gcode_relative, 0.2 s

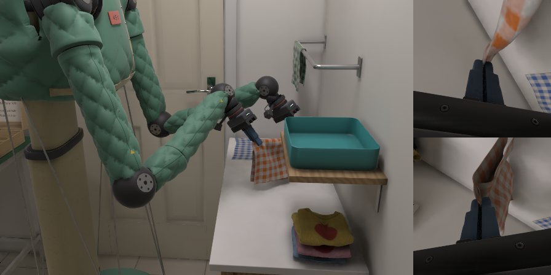R 621 5 965, 61 -13 -78, -49 71 -50, 3. L 779 114 968, 60 -14 -79, -49 71 -50, 2. Base. Camera 585 -1347 1477, -10 93 -34, 99 10 -2

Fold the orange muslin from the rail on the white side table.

T1 G91 G1 X0.0 Y0.0 Z0.0 A0.0 B0.0 C0.0 S4.2
T2 G91 G1 X0.0 Y0.0 Z0.0 A0.0 B0.0 C0.0 S0.0
